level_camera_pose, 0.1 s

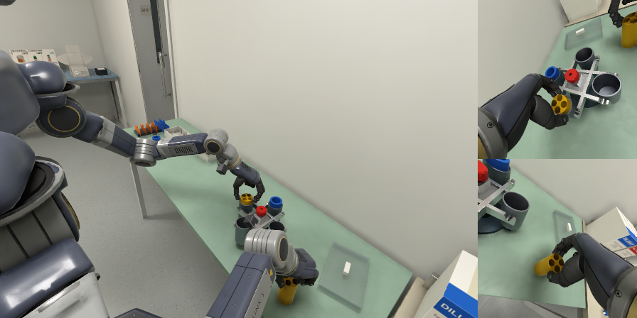R 166 566 348, 0 100 0, 88 0 47, 39, tips 15 18 125, 24 72 126, 6 73 125, -10 40 66, -22 39 59. L 59 528 621, 0 100 -1, -100 0 3, 47, tips 15 -14 125, 24 -76 125, 7 -77 126, -10 -43 56, -22 -42 51. Base. Camera 657, 3 51 86, 100 -5 0
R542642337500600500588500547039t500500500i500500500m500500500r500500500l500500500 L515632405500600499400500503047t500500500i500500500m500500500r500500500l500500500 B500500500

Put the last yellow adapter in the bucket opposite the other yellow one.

R542642337500600500588500547021t503531490i498486496m500485495r500500497l501500497 L515632405500600499400500503062t500506500i500491500m500492500r500501505l500501504
